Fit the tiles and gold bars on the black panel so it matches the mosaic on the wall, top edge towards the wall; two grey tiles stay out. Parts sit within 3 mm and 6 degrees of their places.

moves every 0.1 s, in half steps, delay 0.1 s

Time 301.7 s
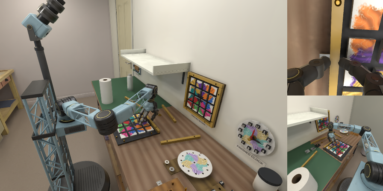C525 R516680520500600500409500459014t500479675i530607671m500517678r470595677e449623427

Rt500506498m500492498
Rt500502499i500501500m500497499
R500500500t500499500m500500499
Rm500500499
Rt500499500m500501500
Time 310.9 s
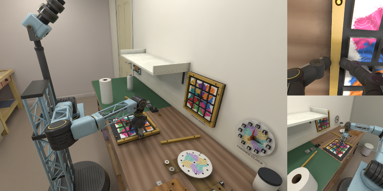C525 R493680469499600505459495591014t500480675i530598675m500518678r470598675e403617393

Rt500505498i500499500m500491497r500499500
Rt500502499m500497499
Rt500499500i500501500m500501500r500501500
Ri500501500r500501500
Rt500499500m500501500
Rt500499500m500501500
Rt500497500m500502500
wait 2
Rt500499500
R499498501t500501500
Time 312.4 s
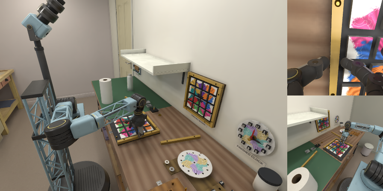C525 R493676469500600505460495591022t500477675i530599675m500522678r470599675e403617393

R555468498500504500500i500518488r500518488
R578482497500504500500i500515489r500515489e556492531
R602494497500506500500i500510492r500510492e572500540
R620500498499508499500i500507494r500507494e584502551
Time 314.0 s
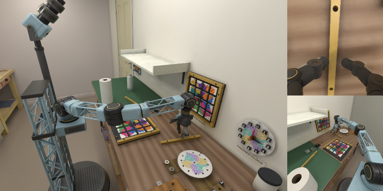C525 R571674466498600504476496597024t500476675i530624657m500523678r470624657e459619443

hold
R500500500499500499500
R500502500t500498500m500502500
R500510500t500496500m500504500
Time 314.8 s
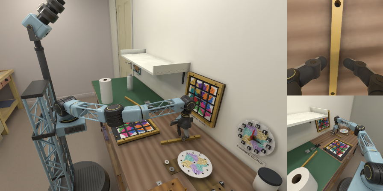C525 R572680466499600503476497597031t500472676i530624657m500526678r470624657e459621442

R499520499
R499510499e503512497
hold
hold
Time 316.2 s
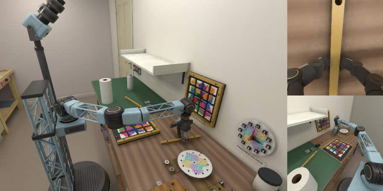C525 R572684466499600503476497597018t500478675i530623658m500519678r470623658e459624441

Rt500502499i500499500m500494498r500499500
Rt500504498i500496504m500488496r500496504
Rt500506498i500492506m500489496r500492506
R500494500t500507498i500492506m500490496r500492506
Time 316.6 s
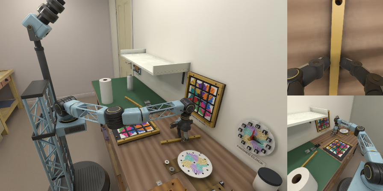C525 R572684466499600503476497597016t500479675i530619662m500518677r470619662e459624441

R500478500i500492506r500492506
R496460504i500492505r500492505
R485448511i500493505r500493505
R471444520e483472483
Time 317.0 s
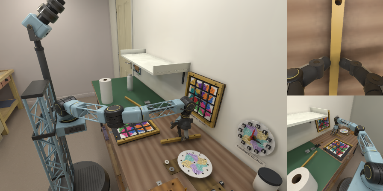C525 R572680466499600503476497597015t500479675i530610669m500517677r470610669e459621442

R450444535500498500500i500496503r500495503e476472467
R431450551500496500500i500501499r500501499e465470455
R413460564500496500500e457470449
R401474572501494501500r500499500e456476450
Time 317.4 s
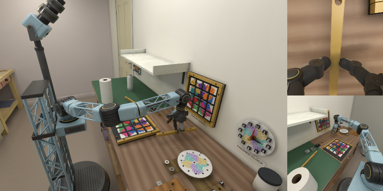C525 R562669473500600503475497597015t500479675i530605672m500517677r470604673e453615435

R398486575e459482456
R398494575503494503500r500495503e464486462
R397498577r500495502e471492469
R397498577503494503500e474492475
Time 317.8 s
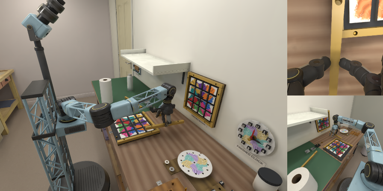C525 R541665488500600502471498596015t500479675i530603673m500517677r470603673e444610425

R397500577e478490480
R397500577500494503500r500496502e482488487
R397500577500494503500e488488492
R399498576e493490496
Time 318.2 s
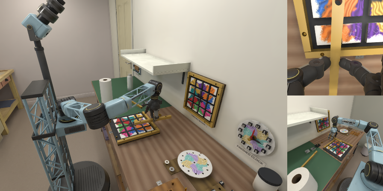C525 R519665504500600502468498595015t500479675i530603673m500517677r470598675e438607420

R399498576503496503500e494486500
R397500577503494503500e499488504
R397500577501494501500e503488508
R398502578501494501500e509486516
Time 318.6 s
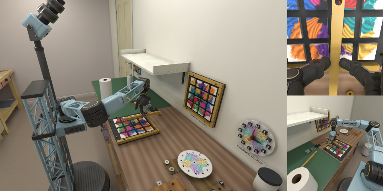C525 R498665520500600503465498594015t500479675i530603673m500517677r470596676e437604420

R398508578502494504500e515486522
R402516573e520490526
R416528564501496501500e521496524
R433534550501496501500e523504523
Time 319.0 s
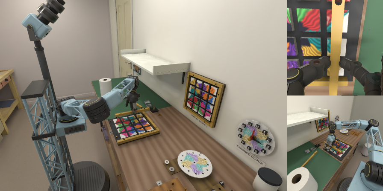C525 R477667536500600503461498592015t500479675i530603673m500517677r470596676e439600424

R452532535e518508516
R473524521
R488512511
R497502503501498501500
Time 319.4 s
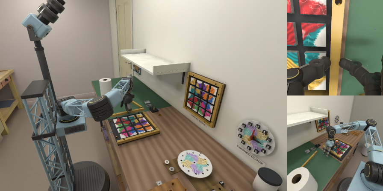C525 R466674544500600503460497592015t500479675i530603673m500517677r470596676e443601429

hold
hold
R501504501
R501508501497500500500
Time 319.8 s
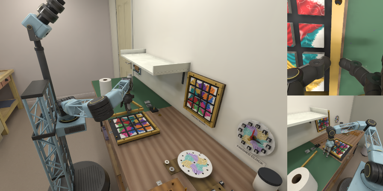C525 R466674544499600503459497591015t500479675i530603673m500517677r470596676e443601428

R501512501
R501512501
R500514500
R499514499
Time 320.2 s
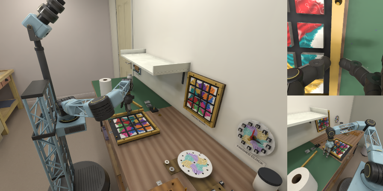C525 R466676544499600502459498591015t500479675i530603673m500517677r470596676e444601429

R499516501e504510501
R500514500e504512498
R500508500e503508500
hold
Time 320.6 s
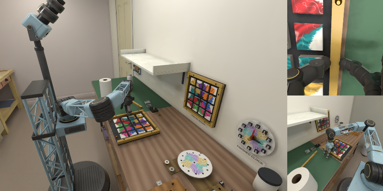C525 R466679544499600502459498591015t500479675i530603673m500517677r470596676e445603429

hold
R500500500t500503499i500503499m500495498
Rt500501500i500501500m500499500
Rt500499500m500501500
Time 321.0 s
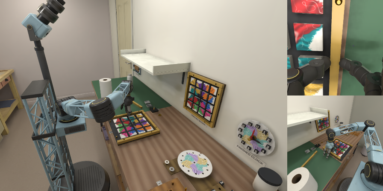C525 R466680544499600502459498591015t500479675i530604673m500518677r470596676e445604429

Rt500499500
Rt500498500m500500499
Rt500498500i500502499m500501500r500502499
Rt500497500i500503498m500502500r500504498
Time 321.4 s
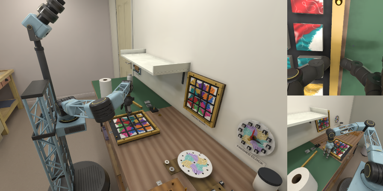C525 R466680544499600502459498591018t500478675i530603674m500519677r470596676e445604429

hold
R500492500t500497500
R500476500
R500462506500504500500t500499500i500505497r500506497
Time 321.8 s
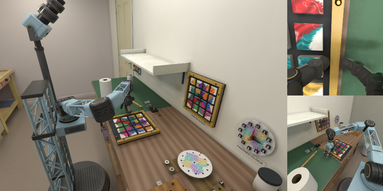C525 R466678544499600502459498591022t500476675i530605672m500521678r470599674e445603429

R501458517500510500500i500512492m500501500r500515491e502478515
R505466537503520503500i500515489r500516490
R506480559504530504500r500516489
R507492582505542507500t500500501i500509493r500512490e538478563
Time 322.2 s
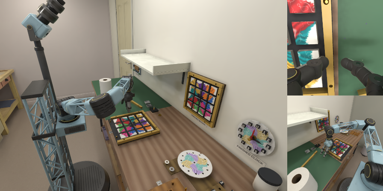C525 R467671550498600504469496595024t500475675i530616664m500522678r470613666e445599432

R511498601506552508500i500505495r500509493e545482578
R512500610508558512500i500504496m500501500e544484585
R512500613508560512500i500505496r500503498e539484586
R511500614508560512500i500505496e536486589
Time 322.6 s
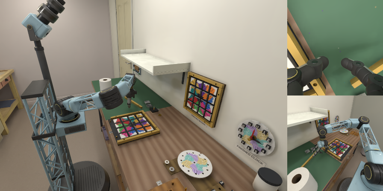C525 R469670574493599510514491599024t500475676i530620661m500523678r470624657e456593453

R511500614506560514500i500505496e533488589
R512500613506560514500e529490588
R513500614505560515500e526492588
R510504606505556515500e522496581
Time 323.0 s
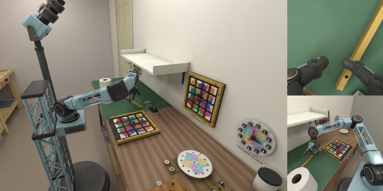C525 R471670595490598515551492586025t500475676i530624657m500523678r470624657e461591468

R509512592505548512500e518502570
R508520569505536510500e516510552
R507524546502524507500e512512535
R504520525502514504500
